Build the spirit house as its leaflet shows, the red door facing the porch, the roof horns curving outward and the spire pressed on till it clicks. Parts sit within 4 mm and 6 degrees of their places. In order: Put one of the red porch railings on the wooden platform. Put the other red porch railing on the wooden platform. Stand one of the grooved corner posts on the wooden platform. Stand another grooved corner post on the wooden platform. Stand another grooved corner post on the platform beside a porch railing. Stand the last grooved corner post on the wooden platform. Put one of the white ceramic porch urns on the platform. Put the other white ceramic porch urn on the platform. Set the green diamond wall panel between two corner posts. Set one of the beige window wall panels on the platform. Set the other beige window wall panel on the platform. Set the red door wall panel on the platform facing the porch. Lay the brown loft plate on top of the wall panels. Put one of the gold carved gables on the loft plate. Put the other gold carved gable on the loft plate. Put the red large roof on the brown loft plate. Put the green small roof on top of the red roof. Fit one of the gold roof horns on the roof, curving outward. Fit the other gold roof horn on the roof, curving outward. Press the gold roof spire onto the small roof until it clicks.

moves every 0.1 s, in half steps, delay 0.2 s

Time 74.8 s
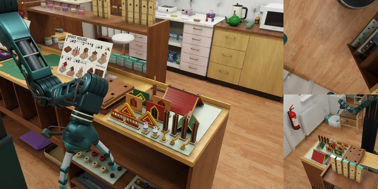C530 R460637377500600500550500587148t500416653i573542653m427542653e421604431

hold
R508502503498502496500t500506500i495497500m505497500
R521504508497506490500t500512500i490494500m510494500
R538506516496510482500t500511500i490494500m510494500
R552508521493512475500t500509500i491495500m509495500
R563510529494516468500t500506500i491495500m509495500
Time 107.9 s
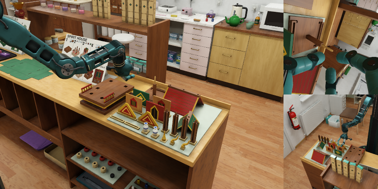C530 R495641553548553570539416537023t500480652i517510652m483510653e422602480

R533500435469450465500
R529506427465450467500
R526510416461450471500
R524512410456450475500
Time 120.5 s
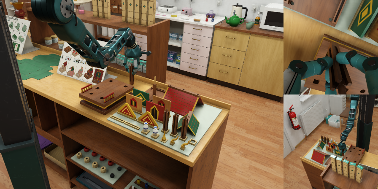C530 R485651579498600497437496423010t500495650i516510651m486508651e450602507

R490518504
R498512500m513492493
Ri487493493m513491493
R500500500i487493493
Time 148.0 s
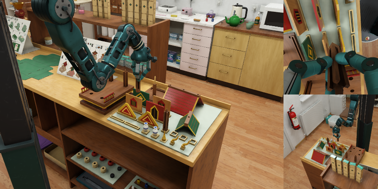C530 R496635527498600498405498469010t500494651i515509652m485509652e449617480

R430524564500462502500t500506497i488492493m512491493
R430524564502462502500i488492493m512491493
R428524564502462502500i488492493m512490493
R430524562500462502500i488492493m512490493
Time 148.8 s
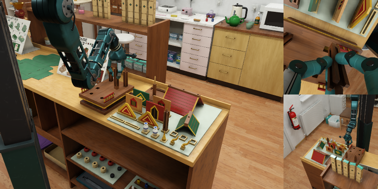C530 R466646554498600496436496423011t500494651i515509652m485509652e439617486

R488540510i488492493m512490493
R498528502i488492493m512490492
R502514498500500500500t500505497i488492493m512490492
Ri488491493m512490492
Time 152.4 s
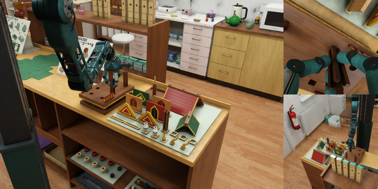C530 R462662557498600498442498418019t500489651i519511652m481511652e437619482

Ri501501501m498501501
R500498500t500497500i498499500m501499500
R500490500m502499500
R500476500t500499500m502499500
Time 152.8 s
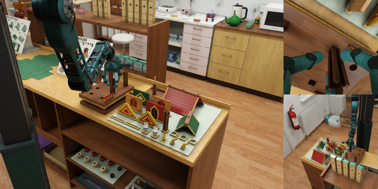C530 R462662557498600498442498418035t500476652i523513653m477513652e437619482

R500454500
R502434498500502500500
R510420490500508500500
R524418480500514500500
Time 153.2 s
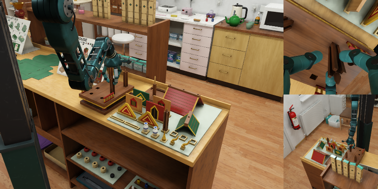C530 R462652557498600499442498419033t500475652i522512652m478513652e437618484

R540448464498524500500
R552482450498532500500
R558502444498536500500
R558508444500536498500
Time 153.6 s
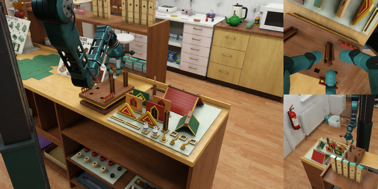C530 R470641550498600499429498430033t500475652i522512652m478512652e440617485

R558512444500536498500
R558512446498536498500
R560510446498536500500
R558510446500536500500
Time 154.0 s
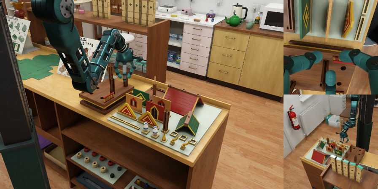C530 R482643537499600499413498451033t500475652i522512652m478512652e442619479

R558510446500536498500
R558512446498536498500
R558512444498538498500
R558510444500536498500
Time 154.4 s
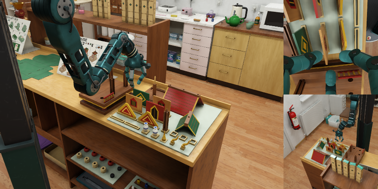C530 R495645526499600500403498477033t500475652i522512652m478512652e445620475

R558510446500536498500
R560512446498536498500
R558512446498536500500
R558510446500536500500
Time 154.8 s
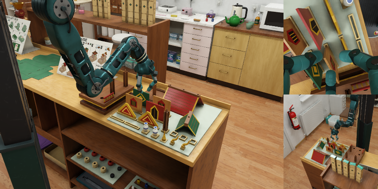C530 R508648514499600500400499504033t500475652i522512652m478512652e449619473

R558508446500536498500
R558510444498536498500
R558510446498536498500
R558510448500536498500
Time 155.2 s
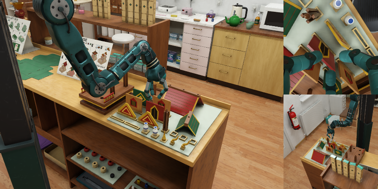C530 R520650502499600500405499531033t500475652i522512652m478512652e455618472

R550508454500530498500
R540506462500524498500
R530504472498518498500
R520504480498512500500
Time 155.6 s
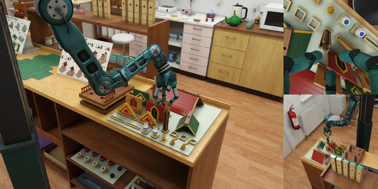C530 R531652492500600501415499552033t500475652i522512652m478512652e461616471

R508502490500506500500
R502500498
hold
hold
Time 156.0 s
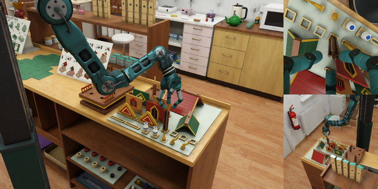C530 R534652489500600500418500557033t500475652i522512652m478512652e463615471

R502516502t500499500i501500500m499500500
R502536504
R502558504
R500570502
R498566500
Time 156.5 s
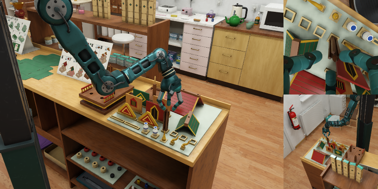C530 R534658490500600500418500557034t500475652i522513652m478513652e463615470

R498554500500500498500
R500536500
R500522500
R500510500
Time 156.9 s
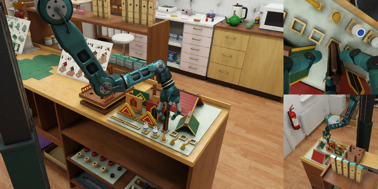C530 R534671490500600500418500557035t500475652i522513652m478513652e461616470

hold
hold
Rt500502500i498499500m502499500
Rt500504500i496498500m504498500
Rt500504500
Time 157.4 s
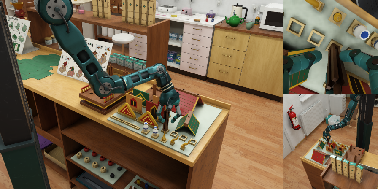C530 R534673490500600500418500557034t500475652i522513652m478513652e461616470

Rt500504500i496498500m504498500
Rt500504500i496498500m504498500
Rt500504500i496498500m504498500
Rt500504500i496497500m504497500
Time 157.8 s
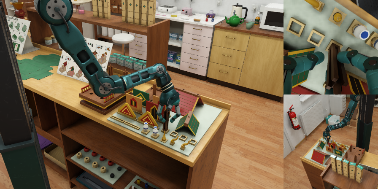C530 R534673490500600500418500557024t500480652i518510652m483510653e461616470

Rt500504501i500500499m500500499
Rt500504500i500500499m500500499
Rt500505500
Rt500506500
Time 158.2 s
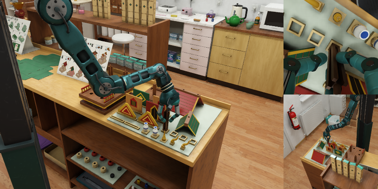C530 R534673490500600500418500557019t500485653i517510653m483510653e461616470

Rt500505500
Rt500505500
Rt500501499m501499499
Rt500503498i494497498m506497498
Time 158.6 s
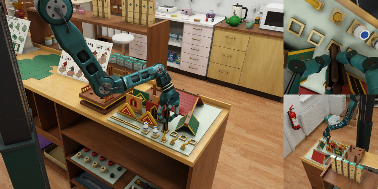C530 R534673490500600500418500557015t500492653i517510652m483510652e461616470

Rt500507496i489494495m510494495
R500498500t500509495i486492493m514492493
R500488500
R500476500
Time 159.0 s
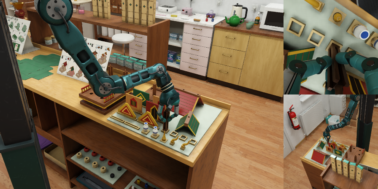C530 R534673490500600500418500557011t500494651i515509652m485509652e461616470

R502454500
R504434504
R502416514498496500500
R496408528498490502500
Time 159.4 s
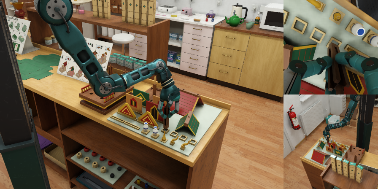C530 R535663490501600500418501557011t500494651i515509652m485509652e462616470

R484414548500482502500
R472430568500476502500
R462454582500470502500
R458472590500466504500
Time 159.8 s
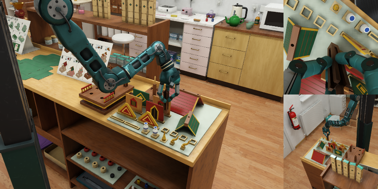C530 R531645500500600499411501546011t500494651i515509652m485509652e464613476

R452488592500464504500
R450496590502464502500
R444500588502466502500
R440500586500466502500
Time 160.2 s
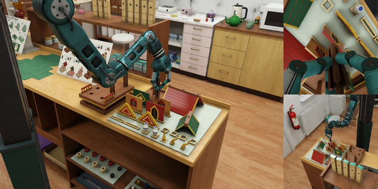C530 R521642519499600499402499521011t500494651i515509652m485509652e461612483

R436502584500464502500
R432502580502464502500
R428500576502466502500
R424500572502466502500
